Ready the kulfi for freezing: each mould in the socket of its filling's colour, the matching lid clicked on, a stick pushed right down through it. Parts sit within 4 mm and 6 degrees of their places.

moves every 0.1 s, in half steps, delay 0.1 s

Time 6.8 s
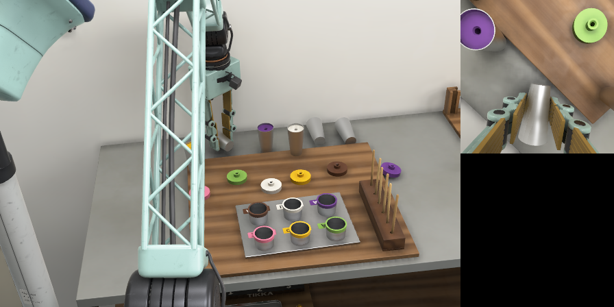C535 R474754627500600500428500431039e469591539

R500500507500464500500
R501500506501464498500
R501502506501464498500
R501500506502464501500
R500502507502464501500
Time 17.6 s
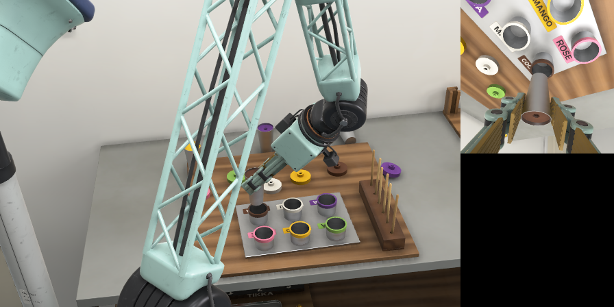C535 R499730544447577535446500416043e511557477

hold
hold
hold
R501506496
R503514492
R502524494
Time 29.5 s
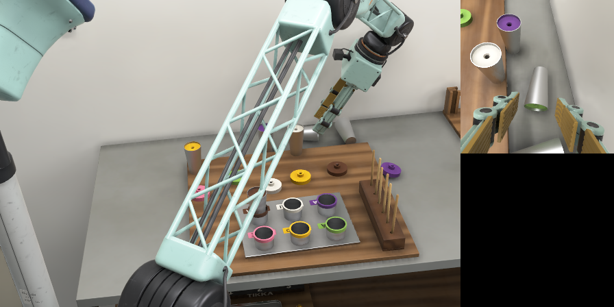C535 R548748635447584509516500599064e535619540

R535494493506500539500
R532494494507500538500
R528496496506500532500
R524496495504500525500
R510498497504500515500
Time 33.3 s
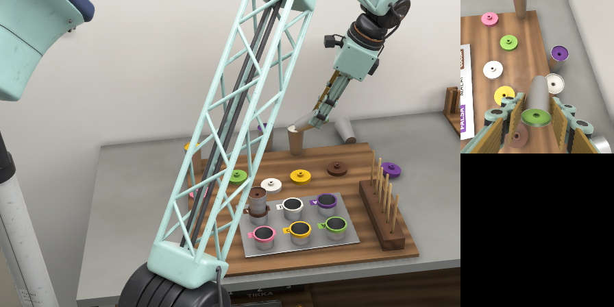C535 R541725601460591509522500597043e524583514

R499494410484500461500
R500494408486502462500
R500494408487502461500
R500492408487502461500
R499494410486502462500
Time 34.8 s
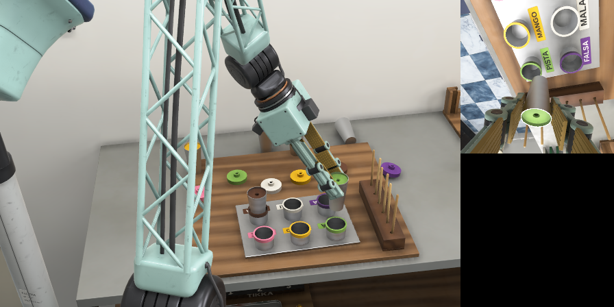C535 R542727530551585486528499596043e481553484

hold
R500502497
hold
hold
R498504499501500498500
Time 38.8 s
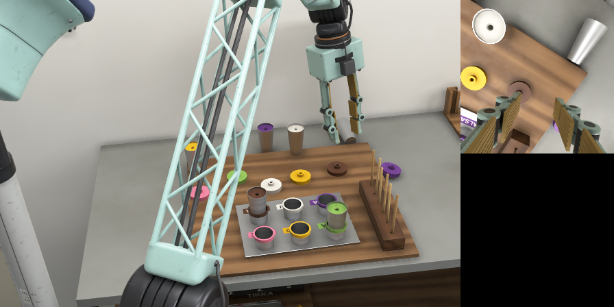C535 R559737604511598487590495544058e508585525

R526534606518530509500
R526534603518530509500
R523530591517526507500
R517524572515520506500
R511516543512512504500
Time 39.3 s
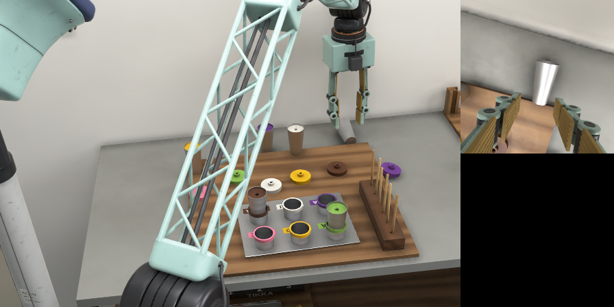C535 R564744630501600496598500520058e518603538

R506510519
hold
hold
R498512499
R499526502500500500500
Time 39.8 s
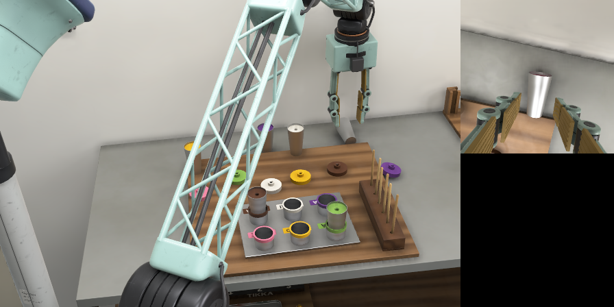C535 R565746634500600500599500516058e520606540

R499542502
R500550500
R500548500
R500542500500500500473
R500526500
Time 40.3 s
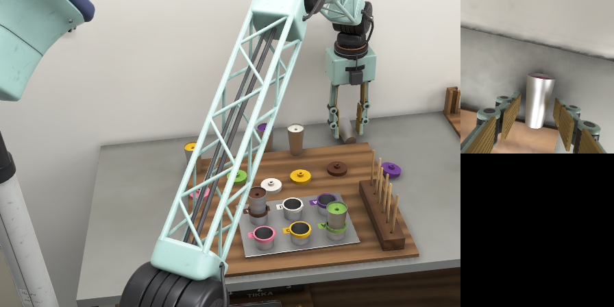C535 R565757634500600500599500516058e521611543

R500512500
R500504500
hold
hold
R500502500500500500492
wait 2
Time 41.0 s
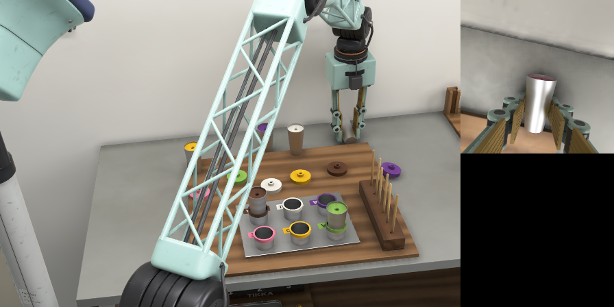C535 R565759634500600500599500516038e522613543

R500476497500498500500
R498454496500494500500
R497452490500484500500
R495474486500472500500
R493494482500464500500
R493494480500462500500
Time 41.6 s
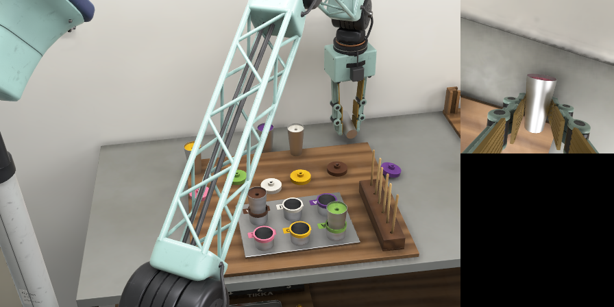C535 R565752632500600500596500527038e520607540

R493496480499464502500
R494498481497464500500
R494500481497462500500
R493500482500462500500
R491500481500464500500
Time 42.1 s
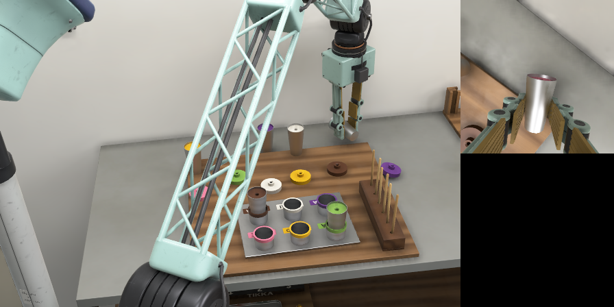C535 R563752627500600500581500559038e519603537

R493500480500464500500
R494502481499464502500
R493502480499464502500
R491502481499464502500
R491502481498464499500
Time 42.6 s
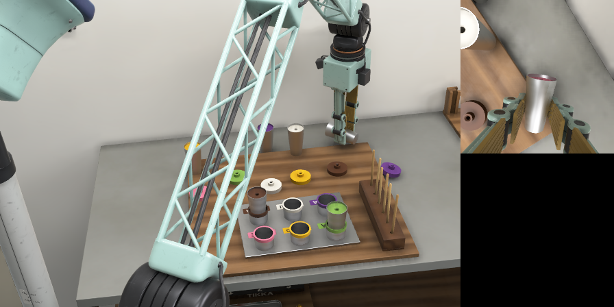C535 R561752622500600500557500582038e518600535

R493502482498462499500
R494502481500462500500
R494502481499464502500
R493502482499468502500
R493504485499472502500
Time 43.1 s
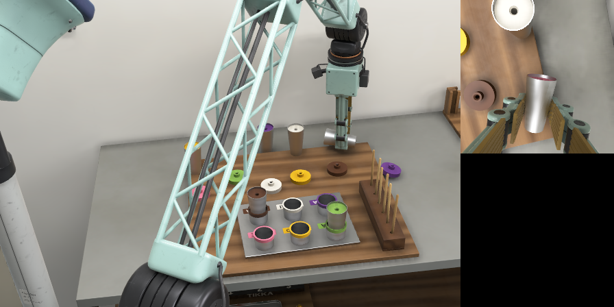C535 R559753617500600500526500597038e517597532

R495504489500478500500
R499508494
R500514497
R500516500
R500512500500500500500
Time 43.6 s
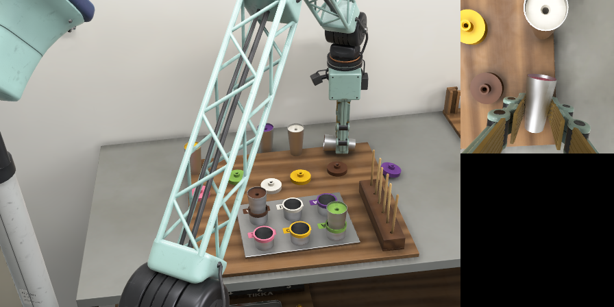C535 R558755614500600500511500599038e518596532

hold
hold
R500500500500498500520
hold
hold
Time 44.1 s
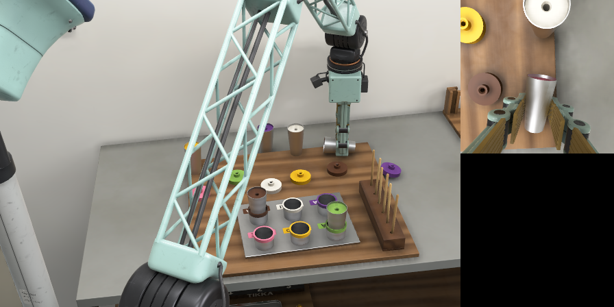C535 R558756614500600500510500599038e518597532

hold
hold
hold
R498498499
R494478501501500496500
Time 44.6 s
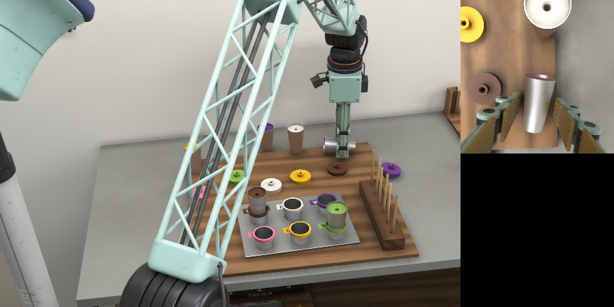C535 R558756614500600500510500600058e518597532

R489456502500500490506
R476450502498502479500
R466460502495502469500
R458470504494500464500
R458472506494500461500
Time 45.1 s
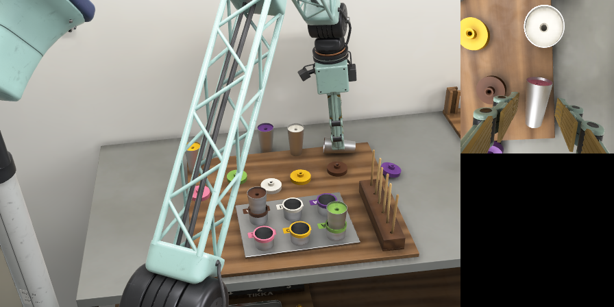C535 R554748615512599499511499599064e508590530

R459478505493500462500
R459480505493500465500
R468482504495500469500
R475488504497500478500
R488496503497500488500
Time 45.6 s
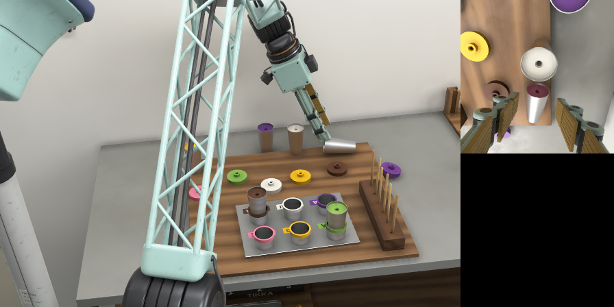C535 R544742616542591496510499599064e489587533

R497498500
R500500500
hold
hold
hold
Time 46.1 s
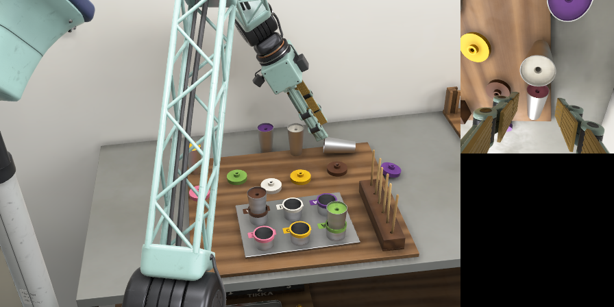C535 R542741616547588495510500599064e485587534

R510516497
R519534494
R526550495
R527552497
R526548499
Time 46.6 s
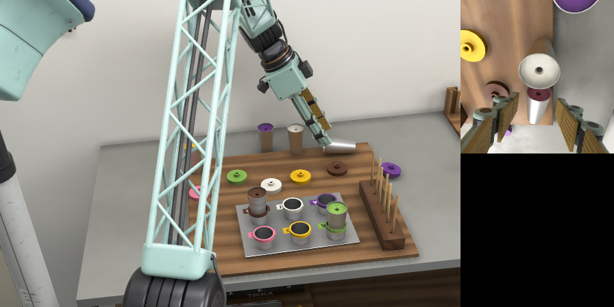C535 R546747615546588495511501599064e488590536

R521538498501498498472
R512522497
R506512499
hold
hold
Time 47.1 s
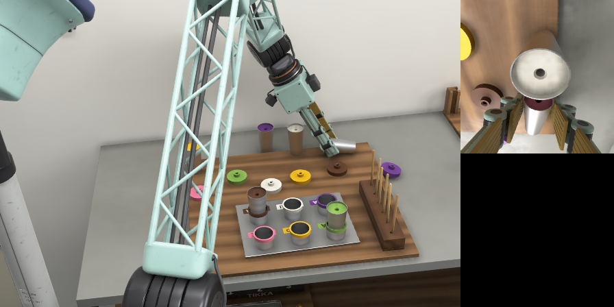C535 R550755615547588495510500600044e491595540

hold
R500500500500500500491
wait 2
R498470496500500503500
R494442488501500506500
R480426460503500520500
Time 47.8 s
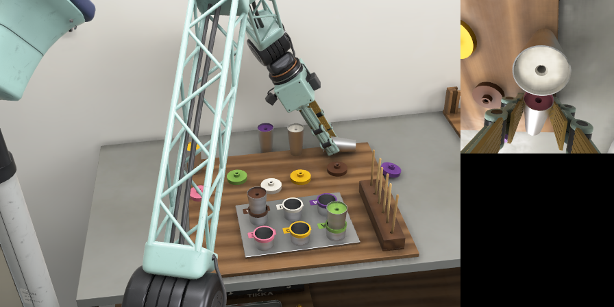C535 R550752614547588496509500600043e491594539

R469436438503500530500
R462450423503502540500
R459464420501502543500
R460480419501502543500
R457484416502500544500
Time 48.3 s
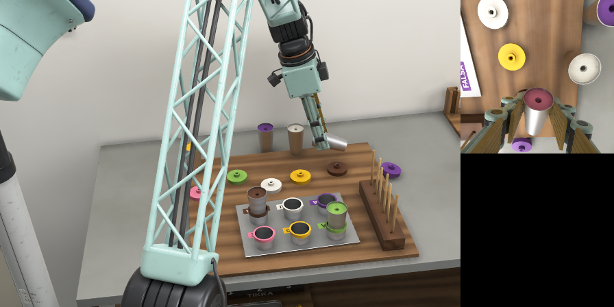C535 R541739597521598499509499600043e495576519

R458486415502500544500
R460486416501500546500
R459486418500500544500
R459486418501500543500
R457484416502500544500
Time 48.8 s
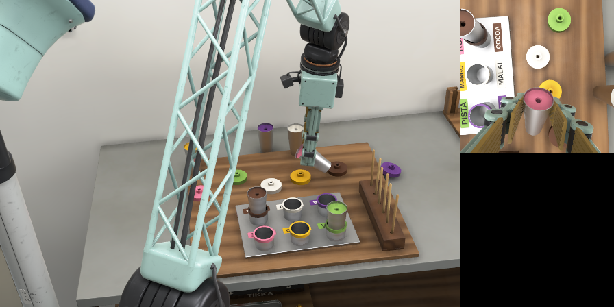C535 R530735575486599502510499600043e503567502

R459486418502500544500
R459486418501500543500
R459486418501500543500
R457484416501498543500
R460486416502498544500
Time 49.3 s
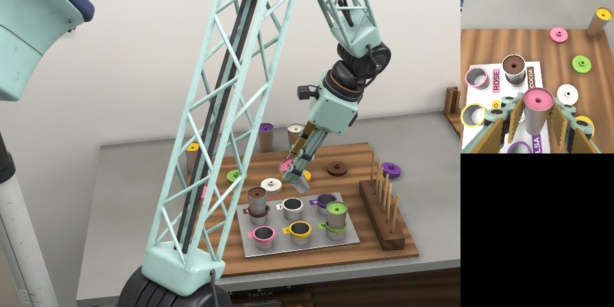C535 R519731554452588506511499599043e514564491

R458488415502498544500
R458490415501498543500
R457492414501498543500
R458498415500498540500
R466510428499498532500
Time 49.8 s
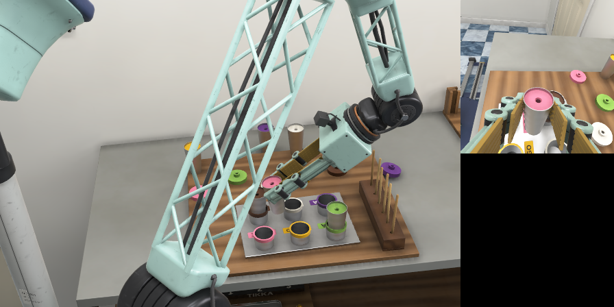C535 R508728532425565509511499599043e529568485

R475518447497496520500
R486516472498496509500
hold
hold
R500500500
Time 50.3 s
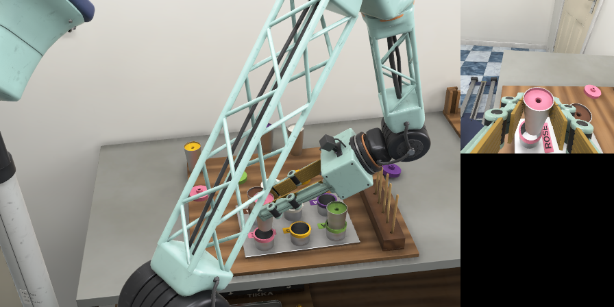C535 R504731522417555509510500599043e540575486

hold
R495506496
R492514494
R494524495
R498532499
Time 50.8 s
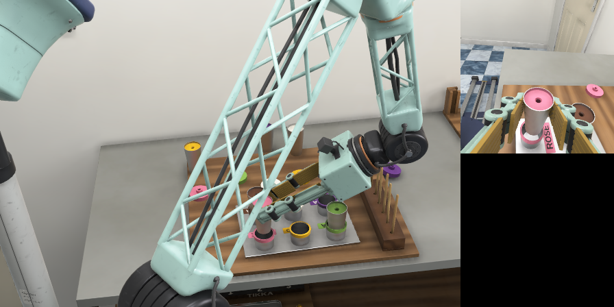C535 R503733522417555509510500599043e540575487

R500542500
R500546500
R500540500
R500530500
R500514500
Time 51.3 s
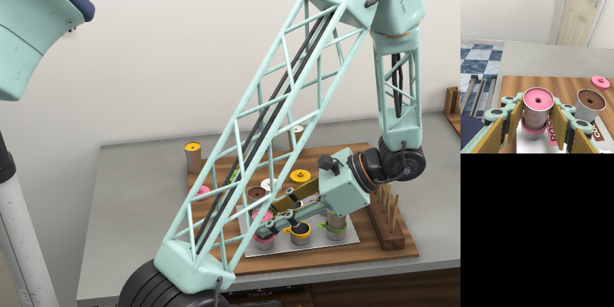C535 R503743522417555509510500599043e547583493

hold
R500504500
hold
R500504500500500500517
hold
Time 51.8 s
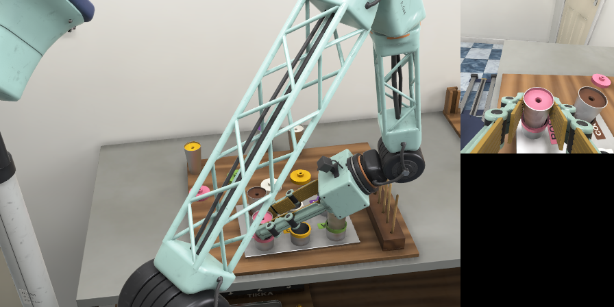C535 R503744522417555509510500599043e548584493

hold
hold
R501494498
R500470500
R500440500500498500500
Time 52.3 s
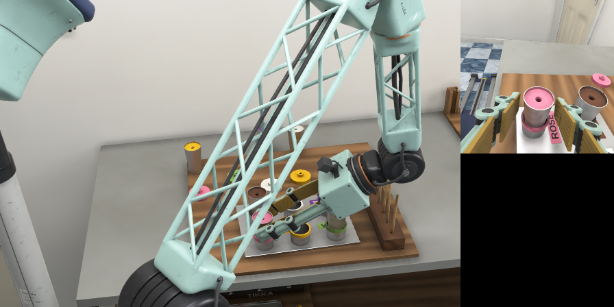C535 R503744521417555509510500599061e548584493

R496414505501496498500
R492404514504492495503
R480416530509482492500
R471440546513472489500
R467468555515468489500
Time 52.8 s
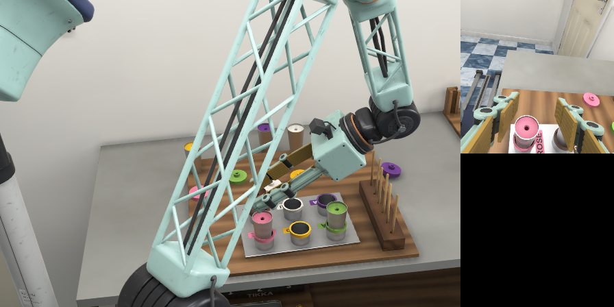C535 R500723526420560504501495600064e530568484

R466484557515468489500
R467496555517470487500
R467504558517470487500
R468508554518470486500
R469512556518470486500
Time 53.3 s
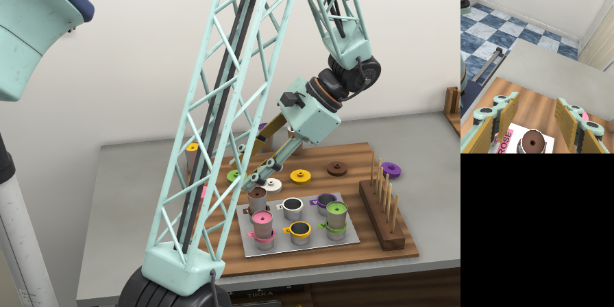C535 R492720540430570489470484594064e513565492

R468510554516470485500
R469510556516472485500
R467510555518472486500
R468510554519470484500
R467512555519470484500
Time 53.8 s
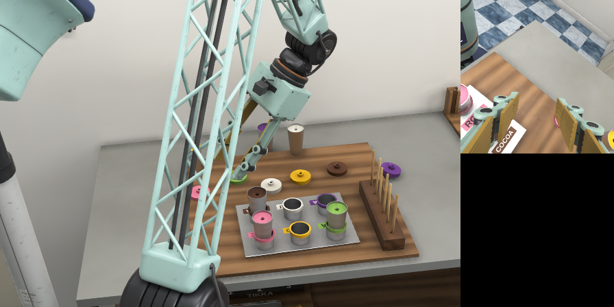C535 R483723554444581482442478579064e500565500

R467510555519470484500
R470510555516472485500
R469510556517472483500
R469510556519470484500
R468508554519470484500
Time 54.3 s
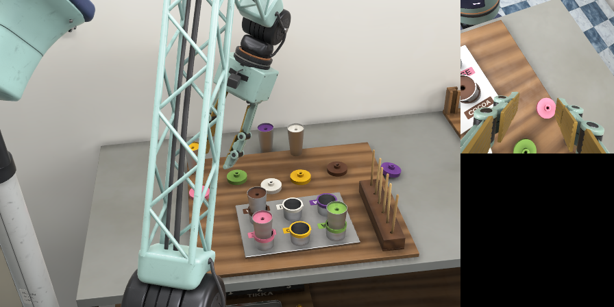C535 R475726569463591480420479555064e486565505

R470510555519470484500
R467512555519470484500
R468510554516470485500
R468510554516470485500
R469510556519470484500
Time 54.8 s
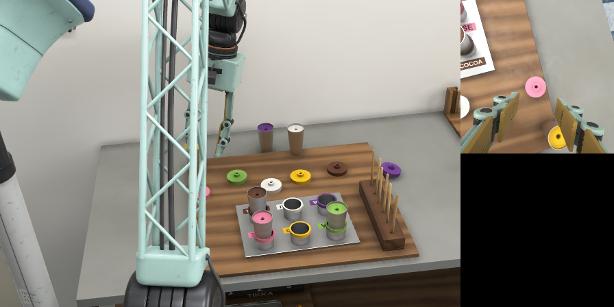C535 R466728583481597485405485527064e474566509

R467510555519470484500
R468510554519470484500
R472510552518470486500
R476508542514476488500
R482506531512484491500
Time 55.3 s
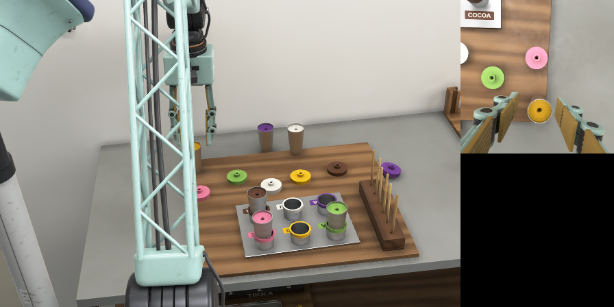C535 R458731597497600496400496498064e462568512

R490504517508490496500
hold
R502500501503500500500
hold
hold
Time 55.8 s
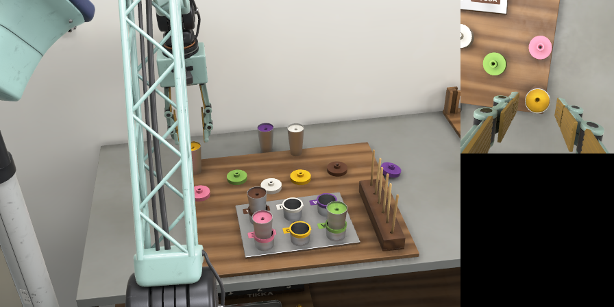C535 R456732601500600500400500492064e459568513

R500518500
R498536499
R500546500
R500538500500500500478
R500524500
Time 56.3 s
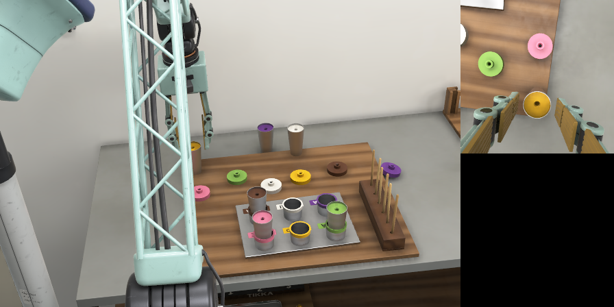C535 R456738600500600500400500492064e459570516

R500512500
R501504498
R500502500
hold
hold
hold
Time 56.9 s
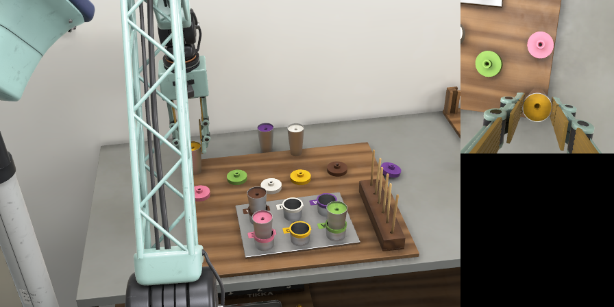C535 R456741600500600500400500492045e459571518

hold
R507478490500498500500
R518456479500494500500
R538442456500488500500
R553448437499482502500
R563452425497478500500
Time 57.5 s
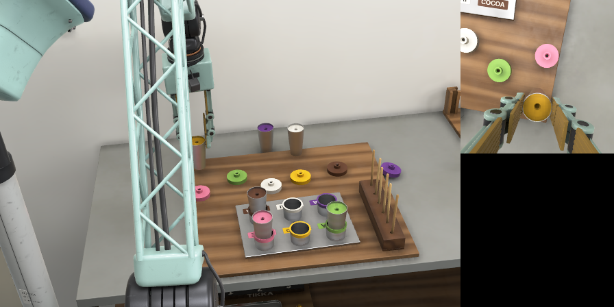C535 R461733594500600501401500486045e461566511

R567456422498478499500
R567460422497478498500
R568460421495476496500
R567460422495476496500
R567462422495478496500
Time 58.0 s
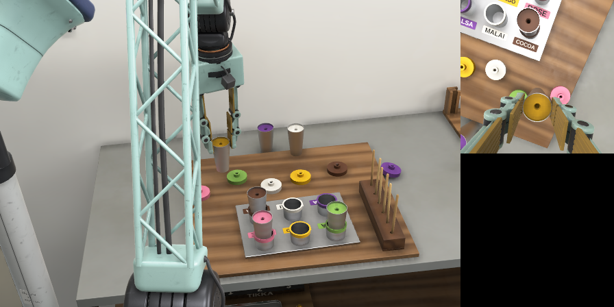C535 R479721574499600502406500465045e469555491

R568462421497478498500
R568462421497476498500
R567462422497476498500
R567464422495478496500
R569472419495478496500
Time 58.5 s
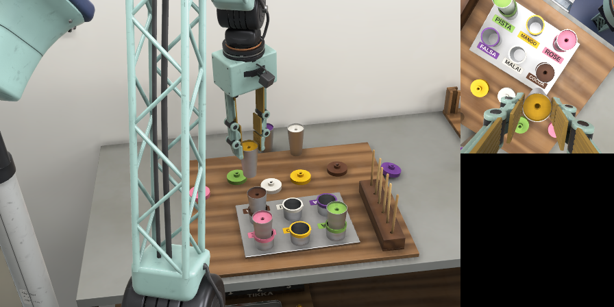C535 R496712554499600502415500447045e475547470

R569486419495480496500
R569508419495482496500
R566530424495486496500
R556554434495492496500
R546570447
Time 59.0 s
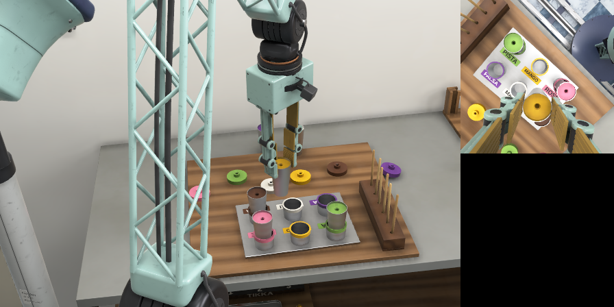C535 R514713533498600502425500434045e479544457

R536568462
R526552472498500496500
R511528485
R504508495
hold
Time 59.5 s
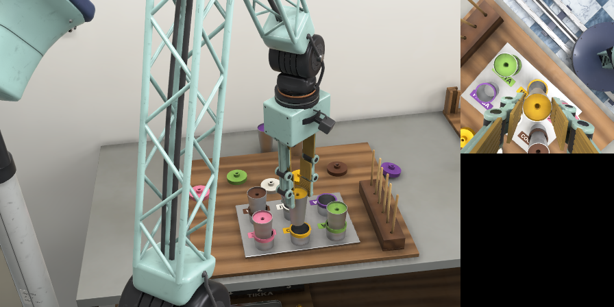C535 R520726526499600501425500434045e486547463

hold
R505508496
R508516493
R506524495
R502530497
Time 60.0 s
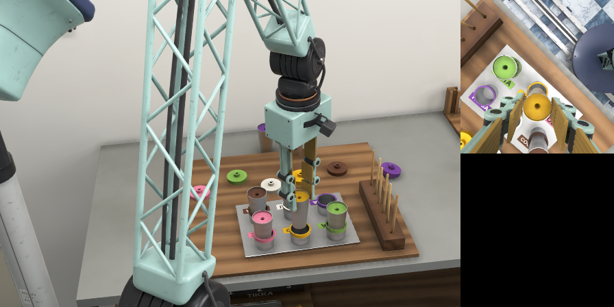C535 R521728525500600500425500434045e487547464

R500540500
R500546500
R500542500
R500528500
R500512500
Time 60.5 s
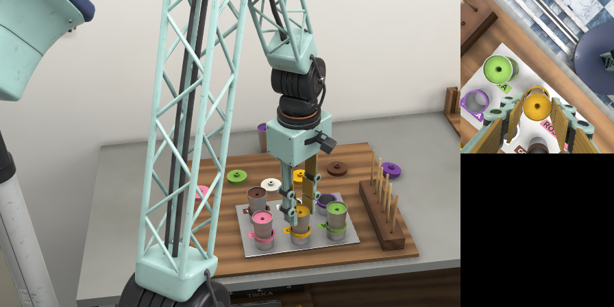C535 R522739524500600500425500434045e492551473

R500502500
hold
hold
R500502500500500500516
hold
hold
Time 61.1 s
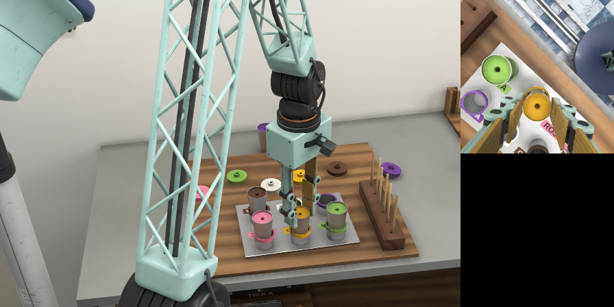C535 R522739524500600500425500434045e493551475

hold
hold
hold
R499482502
R499454502
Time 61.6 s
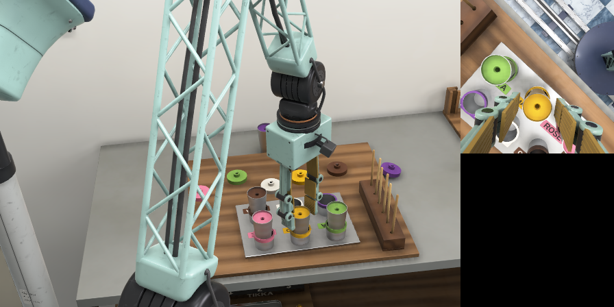C535 R522739524500600500425500434061e493552475

R496436522500502500503
R491442560500508500500
R487462595499512502500
R484482610499514502500
R485498615500514500500
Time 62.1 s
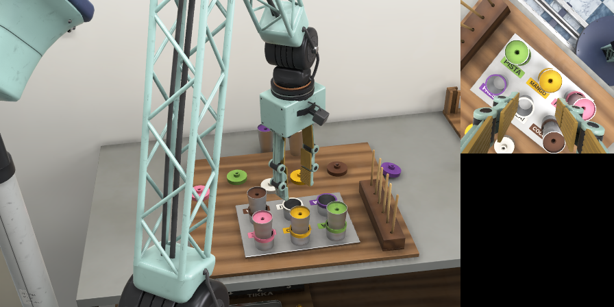C535 R519726538500600500421500438064e487549470

R482504616502514501500
R482506616503514502500
R484508617504516501500
R482508616504516501500
R482508616504516501500
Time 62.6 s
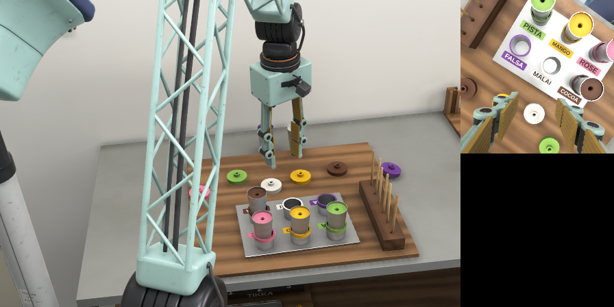C535 R515727568501600498414500450064e487557490

R482508616504514501500
R484508617504514501500
R484508617504514501500
R484510617504514501500
R482514616504514501500
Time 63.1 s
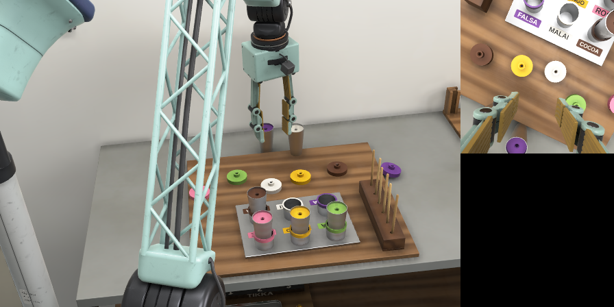C535 R510728598500600498408499461064e487567509

R483518611506514499500
R485524598506512499500
R487530575504508501500
R494526545
R497516520
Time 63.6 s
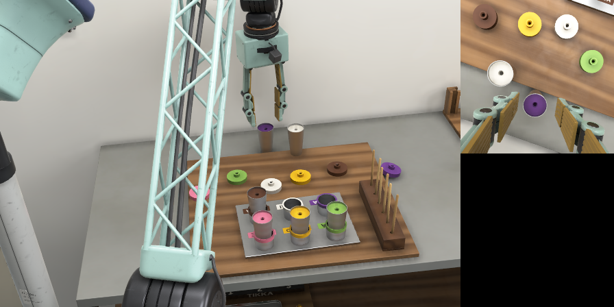C535 R506733622500600498404499471064e486581527

R499504504
hold
hold
R500520500
R500538500
